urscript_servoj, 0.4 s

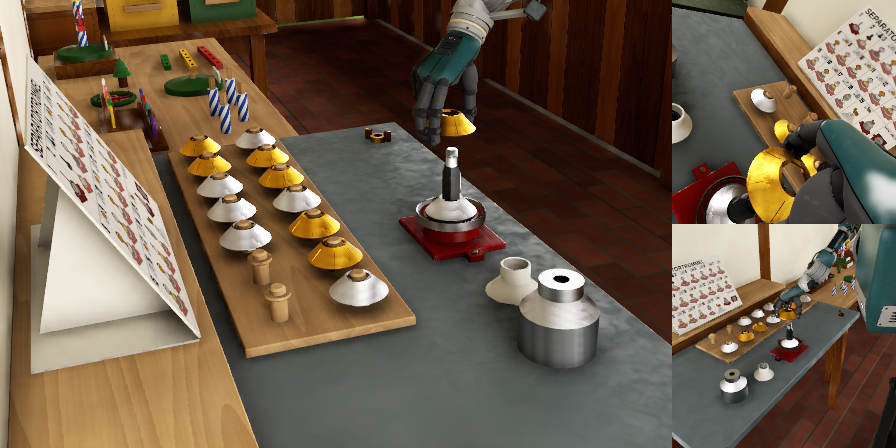R joints 26 110 -78 135 -4 -25 100, 308 -359 181, 4 3 -100, 100 -2 4, 72, tips 15 3 124, 23 91 125, 6 89 125, -10 40 65, -21 39 59. Torso joints 825. Base. Camera 1335 397 615, -65 -63 -42, -68 73 -4
servoj([0.4513, 1.9194, -1.3553, 2.3496, -0.0734, -0.4305, 1.7473])
rq_move(63)
set_thumb([0.015, 0.003, 0.124])
set_index([0.023, 0.091, 0.125])
set_middle([0.006, 0.089, 0.125])
set_ring([-0.010, 0.040, 0.065])
set_little([-0.021, 0.039, 0.059])
set_torso([0.825])
set_base([0.000, 0.000, 0.0000])

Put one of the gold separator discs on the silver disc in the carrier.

servoj([0.4631, 1.9401, -1.3908, 2.3643, -0.0982, -0.4217, 1.7668])
rq_move(70)
set_thumb([0.015, 0.005, 0.124])
set_index([0.024, 0.090, 0.125])
set_middle([0.006, 0.090, 0.125])
set_ring([-0.010, 0.040, 0.064])
set_base([0.000, 0.000, 0.0004])
